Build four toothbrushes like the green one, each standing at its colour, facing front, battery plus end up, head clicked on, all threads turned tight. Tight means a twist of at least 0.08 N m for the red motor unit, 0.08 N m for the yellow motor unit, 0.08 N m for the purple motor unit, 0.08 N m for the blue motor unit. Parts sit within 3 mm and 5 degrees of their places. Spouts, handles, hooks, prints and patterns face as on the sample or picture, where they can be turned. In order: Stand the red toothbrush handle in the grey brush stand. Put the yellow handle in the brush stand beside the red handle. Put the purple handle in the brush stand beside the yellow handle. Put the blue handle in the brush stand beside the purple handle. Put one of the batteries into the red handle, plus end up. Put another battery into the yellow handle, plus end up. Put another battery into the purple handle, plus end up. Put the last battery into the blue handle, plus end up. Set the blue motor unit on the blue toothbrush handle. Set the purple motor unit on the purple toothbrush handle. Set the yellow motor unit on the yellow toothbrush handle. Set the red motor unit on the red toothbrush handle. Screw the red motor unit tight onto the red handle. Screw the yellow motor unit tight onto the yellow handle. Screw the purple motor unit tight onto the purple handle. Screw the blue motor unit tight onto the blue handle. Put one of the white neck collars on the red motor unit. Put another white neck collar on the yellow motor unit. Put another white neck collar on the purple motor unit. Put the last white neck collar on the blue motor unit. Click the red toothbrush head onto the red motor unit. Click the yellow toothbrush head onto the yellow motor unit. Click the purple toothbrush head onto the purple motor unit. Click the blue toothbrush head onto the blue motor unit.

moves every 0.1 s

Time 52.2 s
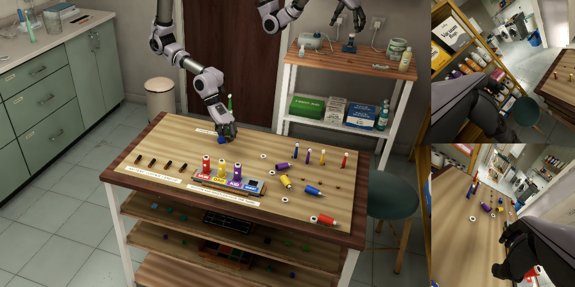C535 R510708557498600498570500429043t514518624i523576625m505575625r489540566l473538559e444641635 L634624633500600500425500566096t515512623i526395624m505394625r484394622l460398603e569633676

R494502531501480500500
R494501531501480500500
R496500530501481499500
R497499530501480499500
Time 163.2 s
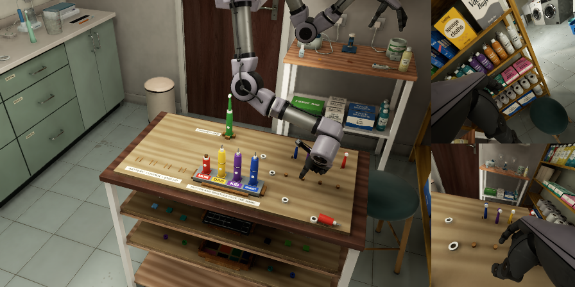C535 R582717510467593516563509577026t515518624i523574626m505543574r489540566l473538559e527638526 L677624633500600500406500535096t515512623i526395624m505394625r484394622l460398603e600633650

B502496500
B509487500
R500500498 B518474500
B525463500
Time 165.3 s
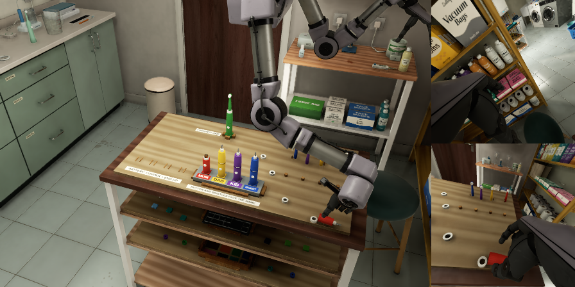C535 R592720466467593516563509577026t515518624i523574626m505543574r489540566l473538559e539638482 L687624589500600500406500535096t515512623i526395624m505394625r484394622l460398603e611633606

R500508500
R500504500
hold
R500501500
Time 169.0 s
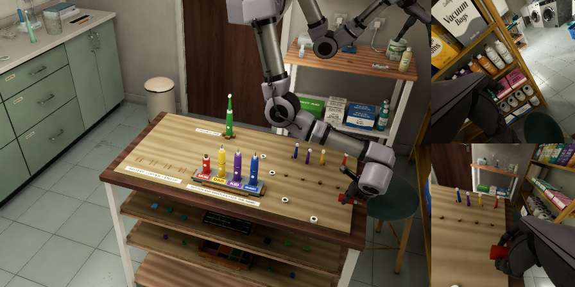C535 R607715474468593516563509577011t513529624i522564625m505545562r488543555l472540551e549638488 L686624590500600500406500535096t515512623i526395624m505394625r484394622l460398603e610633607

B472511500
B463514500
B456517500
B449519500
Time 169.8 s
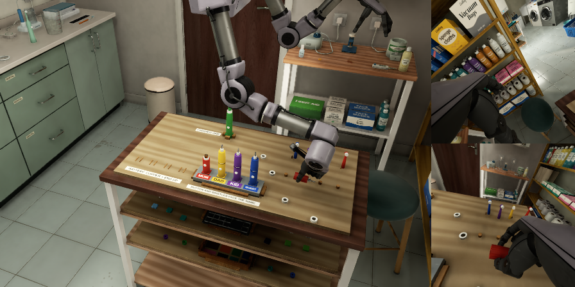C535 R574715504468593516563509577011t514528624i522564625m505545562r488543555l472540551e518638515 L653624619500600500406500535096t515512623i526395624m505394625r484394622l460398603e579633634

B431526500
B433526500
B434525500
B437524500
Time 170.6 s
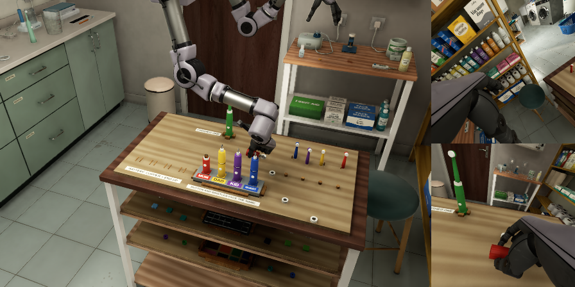C535 R535715538468593516563509577011t515528624i522564625m505545562r488543555l472540551e478638550 L614624653500600500406500535096t515512623i526395624m505394625r484394622l460398603e539633669

B472510500
B481507500
B491504500
hold
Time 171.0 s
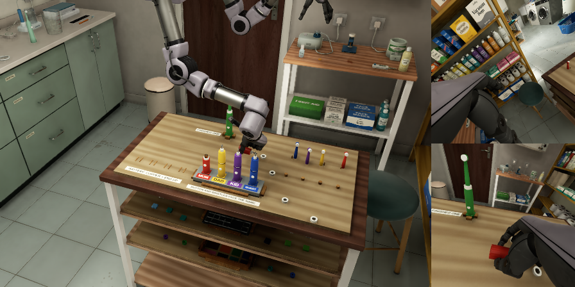C535 R529715543468593516563509577011t515528624i522564625m505545562r488543555l472540551e471638556 L608624658500600500406500535096t515512623i526395624m505394625r484394622l460398603e532633675

hold
hold
hold
R499499500496501499500
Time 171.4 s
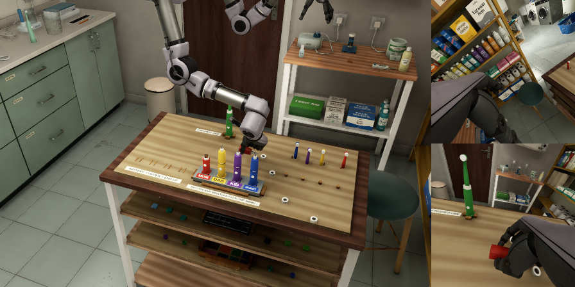C535 R530715542468593516563509577011t515528624i522564625m505545562r488543555l472540551e472638556 L609624658500600500406500535096t515512623i526395624m505394625r484394622l460398603e532633675

R499498500491503497500
R496498500487505496500
R495499498484506495500
R495500497483507495500
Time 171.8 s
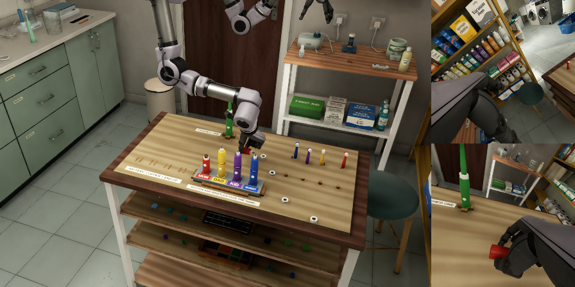C535 R528714541474597499569520569011t515528624i522564625m505545562r488543555l472540551e462642562 L609624658500600500406500535096t515512623i526395624m505394625r484394622l460398603e532633675

R494501497483508494500
R493502495484508494500
R491502495484508494500
R492502495484509494500
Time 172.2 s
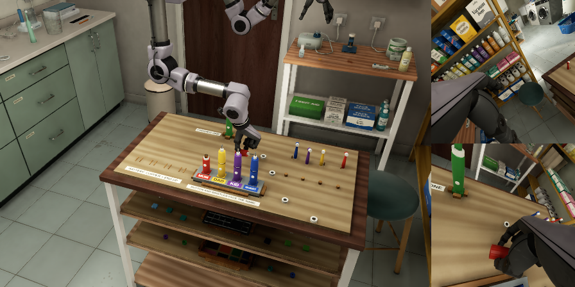C535 R526715538481596479579528555011t515528624i522564625m505545562r488543555l472540551e452644571 L609624658500600500406500535096t515512623i526395624m505394625r484394622l460398603e532633675

R491502497484509494500
R491501496483509494500
R491500497483509493500
R492499498483509493500
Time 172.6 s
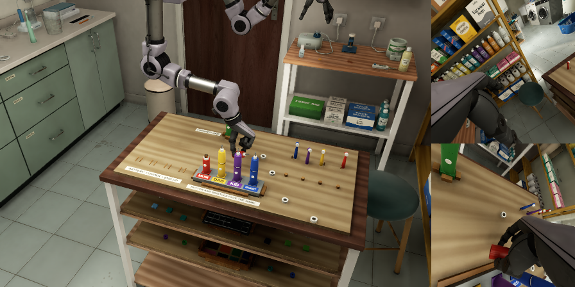C535 R522715536485590460588531537011t515528624i522564625m505545562r488543555l472540551e444644582 L609624658500600500406500535096t515512623i526395624m505394625r484394622l460398603e532633675

R492498498483508493500
R492497499483507493500
R492496499484507493500
R491495500483506492500
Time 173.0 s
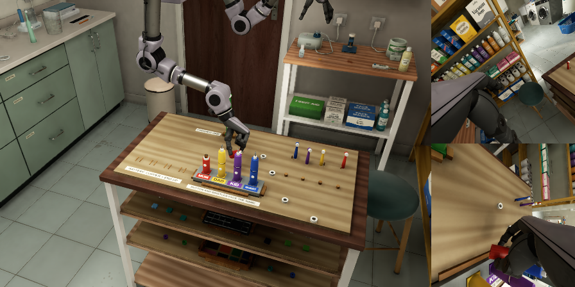C535 R519713535488580442594528520011t515528624i522564625m505545562r488543555l472540551e438643593 L609624658500600500406500535096t515512623i526395624m505394625r484394622l460398603e532633675

R491493500483505491500
R490491501483504491500
R490489501483502491500
R490488501483500490500
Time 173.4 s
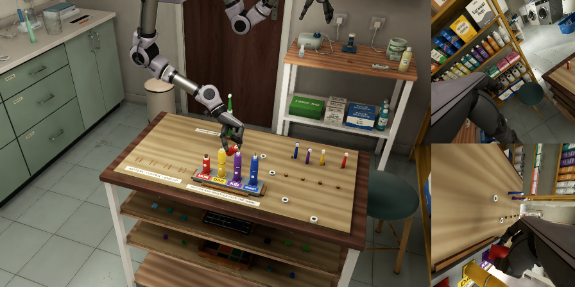C535 R515709534494565425598520510011t515528624i522564625m505545562r488543555l472540551e431640600 L609624658500600500406500535096t515512623i526395624m505394625r484394622l460398603e532633675

R488488501484498489500
R485487500486496488500
R480486499487495487500
R475487495488493486500
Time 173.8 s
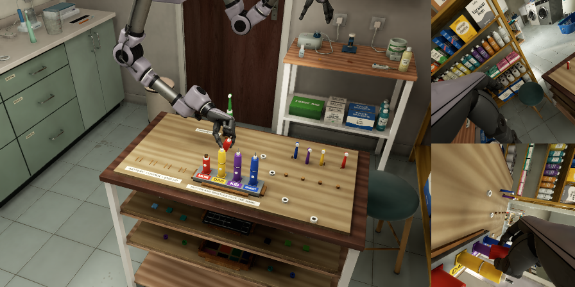C535 R509703535508549413599505512011t515528624i522564625m505545562r488543555l472540551e417636592 L609624658500600500406500535096t515512623i526395624m505394625r484394622l460398603e532633675

R471489491490491485500
R467492487493490485500
R464495485495489484500
R468500486496490485500
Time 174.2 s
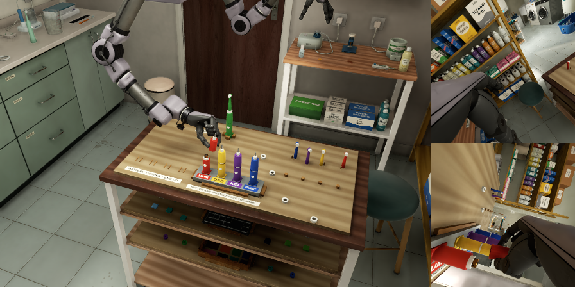C535 R496700530530537412595486527011t515528624i522564625m505545562r488543555l472540551e403628576 L609624658500600500406500535096t515512623i526395624m505394625r484394622l460398603e532633675

R474504488497492487500
R486505493498495492500
R493503497499497496500
hold
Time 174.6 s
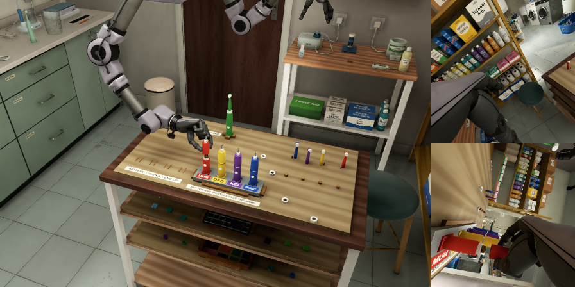C535 R491701527540531414591477534011t515528624i522564625m505545562r488543555l472540551e401626569 L609624658500600500406500535096t515512623i526395624m505394625r484394622l460398603e532633675

hold
hold
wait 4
R500501500500500499500
R501503499500500498500
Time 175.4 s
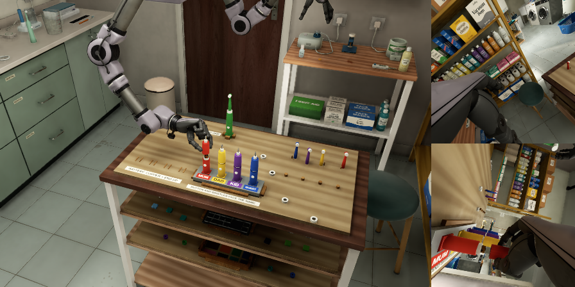C535 R491701527540531413591477534011t515528624i522564625m505545562r488543555l472540551e401626569 L609624658500600500406500535096t515512623i526395624m505394625r484394622l460398603e532633675

R501505499501500497500
R501506499
R500507500
R500506500
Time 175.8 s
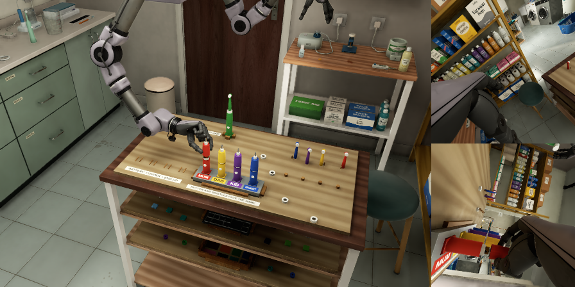C535 R491703527540530414591474533011t515528624i522564625m505545562r488543555l472540551e403628569 L609624658500600500406500535096t515512623i526395624m505394625r484394622l460398603e532633675

R500506500
R500506500
R500506500
R500506500
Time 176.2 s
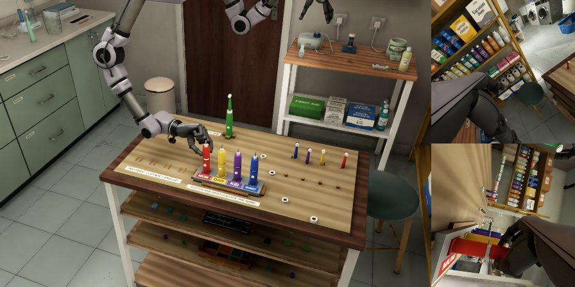C535 R491706527540530414591474533011t515528624i522564625m505545562r488543555l472540551e405629569 L609624658500600500406500535096t515512623i526395624m505394625r484394622l460398603e532633675

R500506500
hold
R500500500
hold
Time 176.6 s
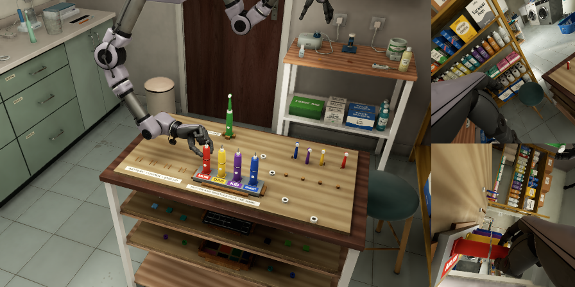C535 R491707527540530414591474533011t514528624i522564625m505545562r488543555l472540551e406630570 L609624658500600500406500535096t515512623i526395624m505394625r484394622l460398603e532633675

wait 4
R500500500t505522493i498479492
R500499500t502510497i499490497
Rt500499500i500501500
hold
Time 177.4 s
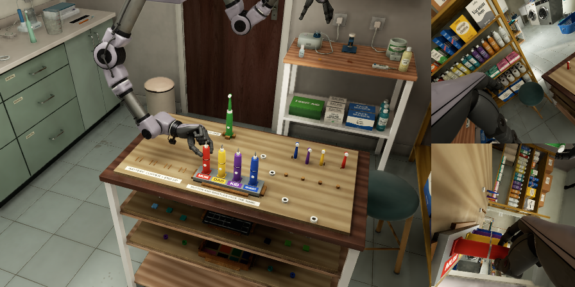C535 R491707527540531414591474533013t514527624i522565625m505545562r488543555l472540551e406630569 L609624658500600500406500535096t515512623i526395624m505394625r484394622l460398603e532633675

hold
Rt501500500i500500499
Rt500499500i500501500
Rt500494500i500506500m500499502r500499502l500499501
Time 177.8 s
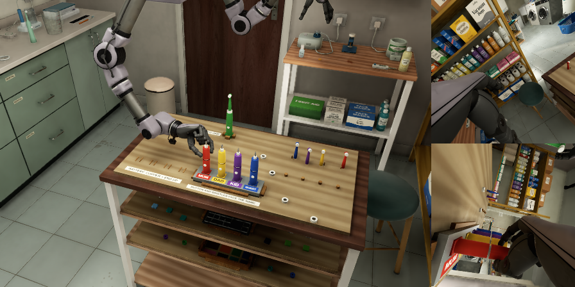C535 R491707527540530414591474533016t514525624i522567625m505545563r488543555l472540551e406630569 L609624658500600500406500535096t515512623i526395624m505394625r484394622l460398603e532633675

Rt500490500i501510501m500499505r500499505l500499504
Rt501493500i501507500m500500506r500499505l501498505
Ri500503500m500500506r500499505l500498505
Rt501500500m500500506r500499505l500499504
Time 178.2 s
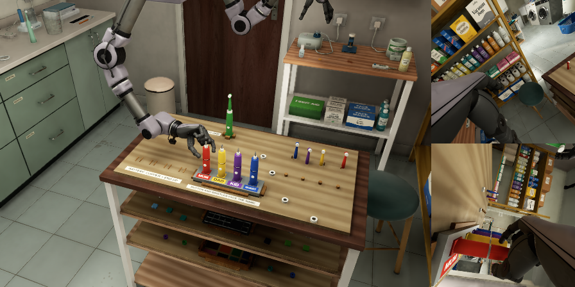C535 R491706527540530414591474533027t515518624i523575625m505544570r489541562l473538557e406630569 L609624658500600500406500535096t515512623i526395624m505394625r484394622l460398603e532633675

Rt500501500m500499505r500499505l500500503
Rr500499503l500500502
R500490500
R500475500
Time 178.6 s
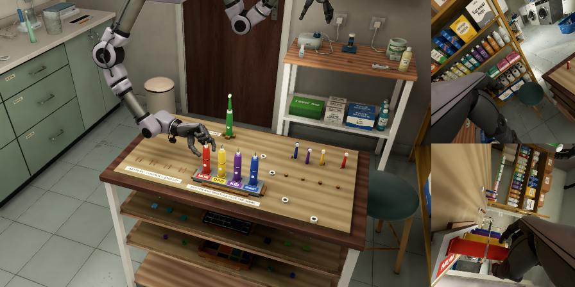C535 R491704527540530414591474533026t515518624i523575625m505544574r489540566l473538559e405629569 L609624658500600500406500535096t515512623i526395624m505394625r484394622l460398603e532633675

R499464500
R499460500
R500471500
R501486500
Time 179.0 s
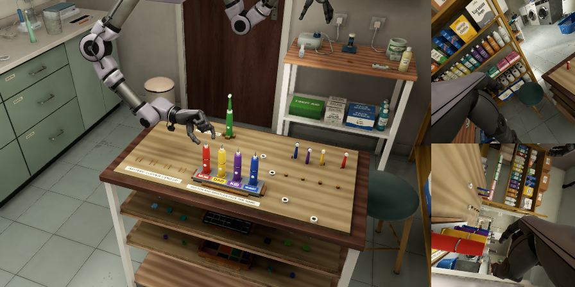C535 R491691527540531414591474533026t515518624i523575625m505544574r489540566l473538559e396621567 L609624658500600500406500535096t515512623i526395624m505394625r484394622l460398603e532633675

hold
hold
hold
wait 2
Rt500496501i500505501m500500506
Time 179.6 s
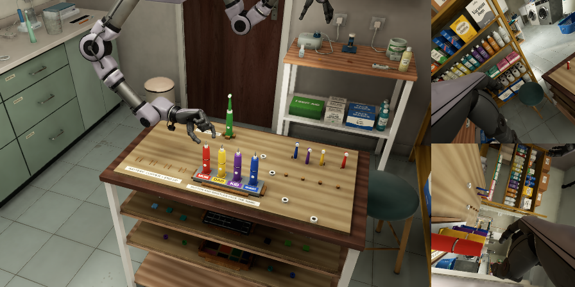C535 R491690527540530414591474533026t515518624i523575625m505543574r489540566l473538559e395621567 L609624658500600500406500535096t515512623i526395624m505394625r484394622l460398603e532633675

Rt500486502i501515502m500506525
Rt500477500i502525500m500530544
Rt500475498i502524498m500553542
Rm500552524
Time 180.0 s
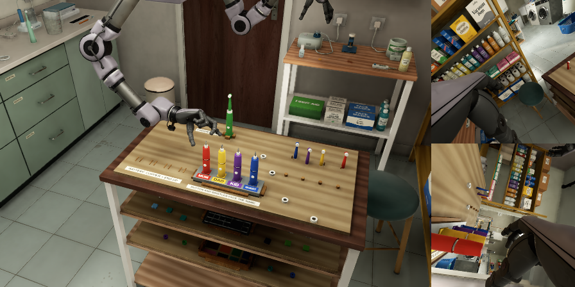C535 R491690527540530414591474533086t515492624i526603625m505583624r489540566l473538559e395621567 L609624658500600500406500535096t515512623i526395624m505394625r484394622l460398603e532633675

Rm500534505
Ri500502499m500515499
hold
R499499500t500505501i500499500m500498500
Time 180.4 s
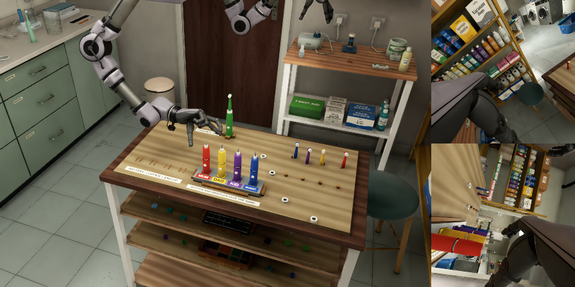C535 R491690527540530414591474533096t515488623i526602626m505606625r489540566l473538559e395621567 L609624658500600500406500535096t515512623i526395624m505394625r484394622l460398603e532633675

R498493495502501503500t500508501i500498500m500493500
R496485489504501507500t500510501i500495500m500490501
R493478486507502511500t500510500i500494499m500490500
R490476488510503514500t500511500m500489500
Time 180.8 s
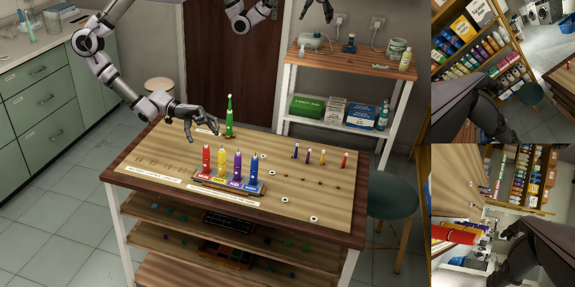C535 R489684523534541415594482529077t515501624i525592627m505594625r489540566l473538559e391615561 L609624658500600500406500535096t515512623i526395624m505394625r484394622l460398603e532633675

R489478492512503515500t500511500m500489500
R491482495512502514500t500511500i500497499m500489500
R492485497512502514500t500511500i499493499m500489500
R492487499513501514500t500509500i499490500m500489500
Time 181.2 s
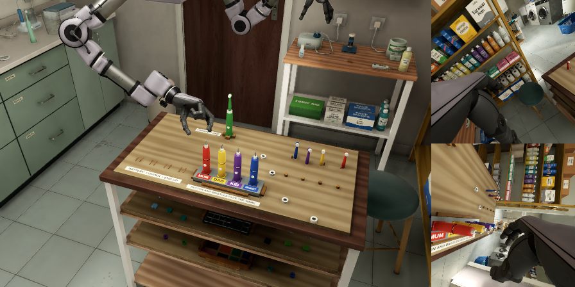C535 R485678521521562424597498525053t515515624i524586625m505580625r489540566l473538559e385604554 L609624658500600500406500535096t515512623i526395624m505394625r484394622l460398603e532633675

R493491500513500513500t500503500i499490500m500495500
R495496499513498512500t500502500i499490500m500497500
R500501498513497511500t500502500i500495500
R506505495512496510500t500499500i500499500
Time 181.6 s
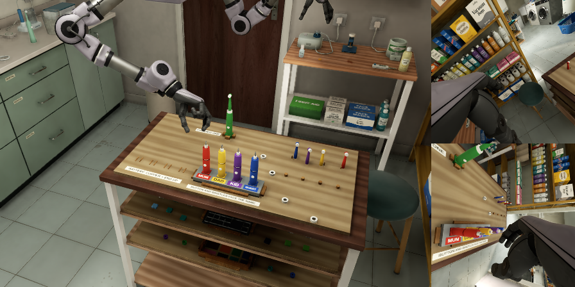C535 R483677521512578438595508529043t515518624i523576625m505575625r489540566l473538559e384601552 L609624658500600500406500535096t515512623i526395624m505394625r484394622l460398603e532633675

R511507495512495510500t500507499i500497500m500495499l500500499
R512507496513494511500t500501500i500498500m500499500l500500501
R512506497515493510500i500499500m500501500l500500501
R511507499516492509500i500499500
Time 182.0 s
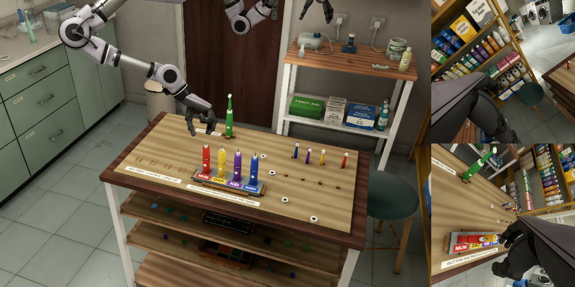C535 R488680520506589455590514541040t515520624i523575625m505574625r489540566l473538560e390600540 L609624658500600500406500535096t515512623i526395624m505394625r484394622l460398603e532633675

R509508501517491508500i500499500
R507510504517491506500i500499500l500500499
R504511505517491506500i500501500
R502513507518492505500i500501500
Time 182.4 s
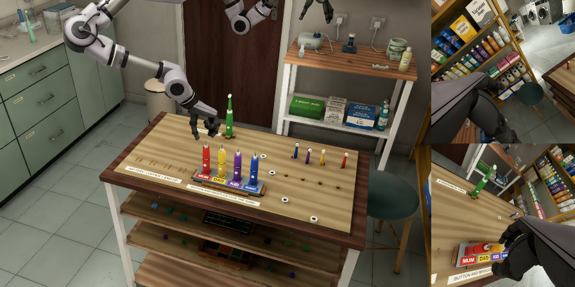C535 R490685523502597477583511555040t515519624i523574625m505575625r489540566l473538559e399596526 L609624658500600500406500535096t515512623i526395624m505394625r484394622l460398603e532633675

R502513508518493504500
R502512506516494502500
R502509504513495501500
R501505503509497501500
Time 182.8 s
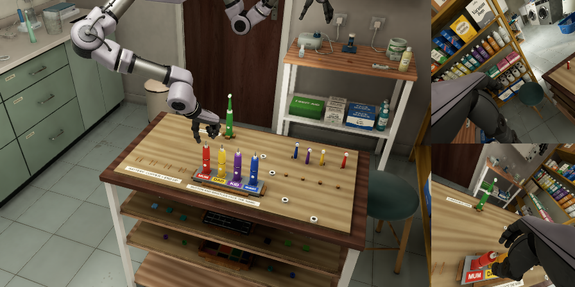C535 R491689526500600497578501563041t515519624i523575625m505575625r489540566l473538559e405598522 L609624658500600500406500535096t515512623i526395624m505394625r484394622l460398603e532633675

R501502501
hold
R500500500501500500500
hold
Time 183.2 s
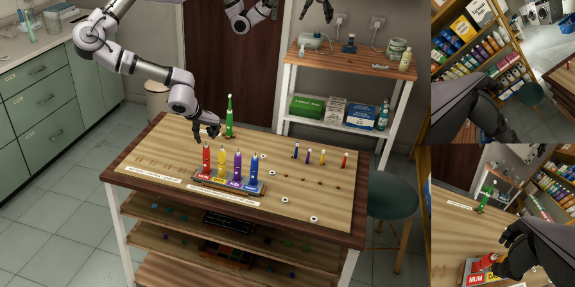C535 R491690526500600500577500563041t515519624i523575625m505575625r489540566l473538559e406599522 L609624658500600500406500535096t515512623i526395624m505394625r484394622l460398603e532633675

hold
R500511500
R500521500t500502500i500498500m500499500
R501525501t500506500i499495500m500495500
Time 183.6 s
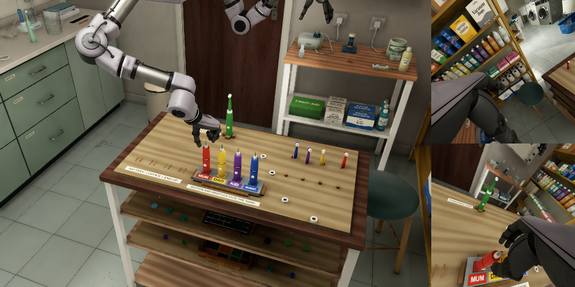C535 R491695526500600500577500563039t515520624i523574625m505574625r489540566l473538559e406605526 L609624658500600500406500535096t515512623i526395624m505394625r484394622l460398603e532633675

R500521500t500509500i499491500m500492500
R500516500t500510500i499490500m500490500
R500512500i499494500m500490500
R500507500i499494500m500495500
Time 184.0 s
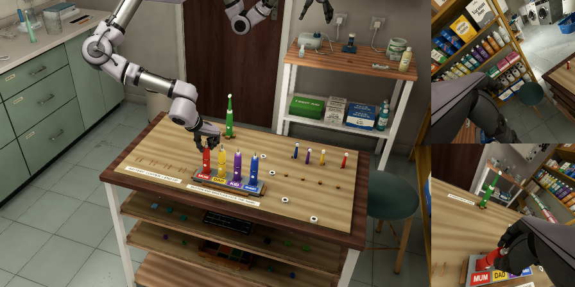C535 R492701526500600500577500563021t515529625i522564626m505563626r489540566l473538559e408614533 L609624658500600500406500535096t515512623i526395624m505394625r484394622l460398603e532633675

Rt500502499i500498499m500500499
R499502500t500508498i500496499m500499499r500500499l500500499
R500502500500503501500t501513496i500494498m500497498r500500497l500500497
R500502500500521501500t501513496m500495498
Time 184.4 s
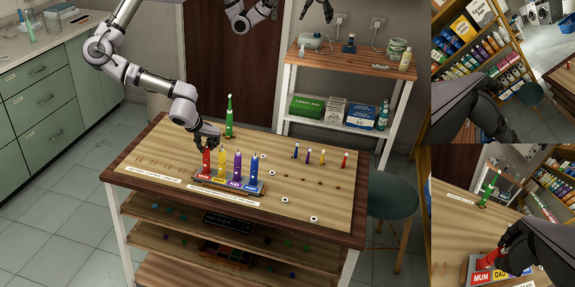C535 R492701526499600500580500560019t515530624i522564626m505564625r489540564l473538557e408614533 L609624658500600500406500535096t515512623i526395624m505394625r484394622l460398603e532633675

R499502501500541500500i499492498r500500497l500500498
R498502502500551499500r500500497l500500498
R499501501500552499500t502512497m500495499l500500498
R500501501500552500500r500500497l500500498
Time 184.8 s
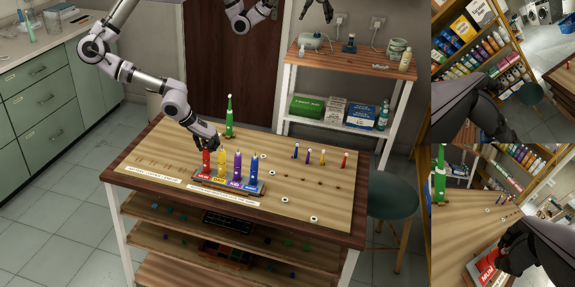C535 R491701526500600501600501496019t515530624i522564626m505563625r489540560l473538555e399617548 L609624658500600500406500535096t515512623i526395624m505394625r484394622l460398603e532633675

R500501501499552500500
R500501502499555500500r500501497l500501498
R500501502499555500500
R500501501499556500500
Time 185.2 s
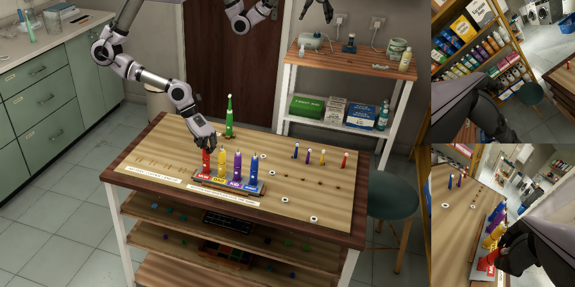C535 R491702526500600501569501428019t515530624i522564626m505563625r488541557l473539553e402628573 L609624658500600500406500535096t515512623i526395624m505394625r484394622l460398603e532633675

R501501500499556500500r500501499l500501498
R501501500499555500500
R500501500499555500500
R500502500500556500500r500501499l500501500
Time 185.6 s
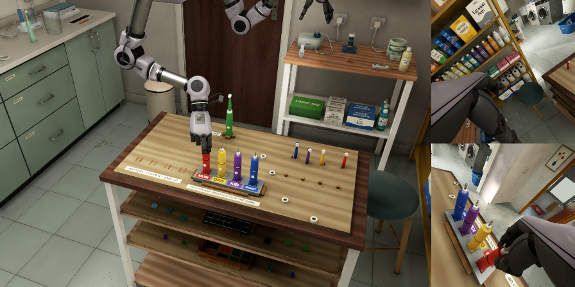C535 R492702526501600500499500400019t515530624i522563626m505563625r488542556l472539551e418637589 L609624658500600500406500535096t515512623i526395624m505394625r484394622l460398603e532633675

R500502500500556501500
R500502499500556501500
R500502500500556501500t502511497i499494498m500496499
R500502500501555501500t501505499i500497499m500498499
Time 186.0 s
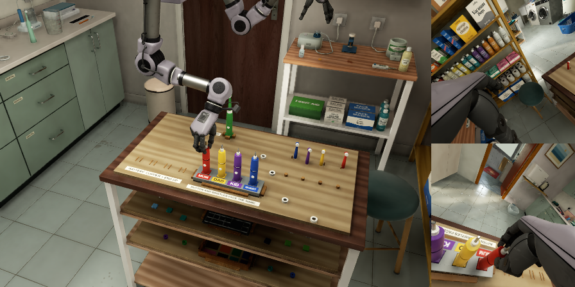C535 R492702526501600500429500429019t515530624i522564625m505563625r488543556l472540551e438643587 L609624658500600500406500535096t515512623i526395624m505394625r484394622l460398603e532633675

R500501500501555501500t500499500i500501500m500501500
R500501499500539501500
R500501500500518501500t500499500i500501500m500501500
Ri500501500m500501500
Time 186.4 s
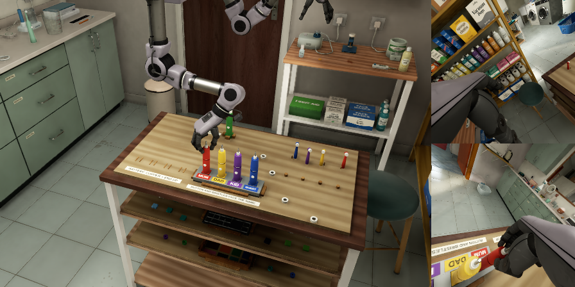C535 R492702526500600500406500466023t514528624i522565626m505565625r488543556l472540551e449644579 L609624658500600500406500535096t515512623i526395624m505394625r484394622l460398603e532633675

Rt500498500i500502500m500502500
Rt500494500i501507500m500506500r500499502l500499502
R499500499500491500500i501506500r500499505l500499504
R499500500500470499500t501497500i500503500r500499505l500499504
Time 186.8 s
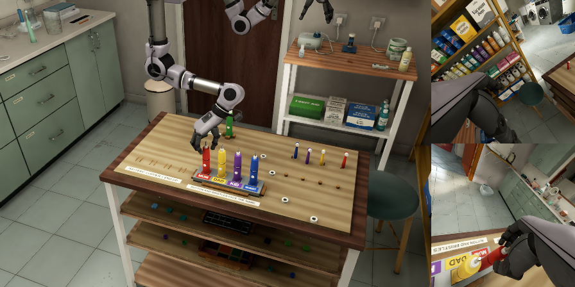C535 R492702526500600500409500458034t514522624i523571626m505570625r488542559l473539554e448644579 L609624658500600500406500535096t515512623i526395624m505394625r484394622l460398603e532633675

R499501501500453500500r500499505l500499505
R499500501500446500500r500499505
R500499500499444500500r500499505l500499503
R499499500499445499500l500499502
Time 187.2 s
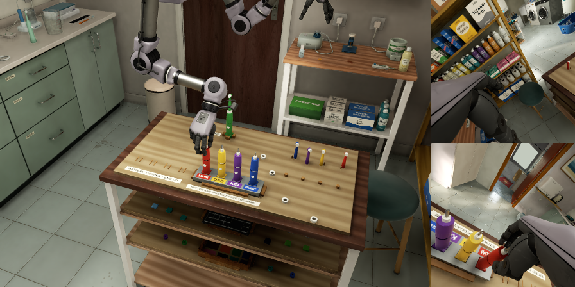C535 R492702526499600501463500407034t515522624i523571626m505571625r489540565l473538559e434642589 L609624658500600500406500535096t515512623i526395624m505394625r484394622l460398603e532633675

R499500501499445499500
R499499499499445499500
R499499500500443499500
R500499500500445499500
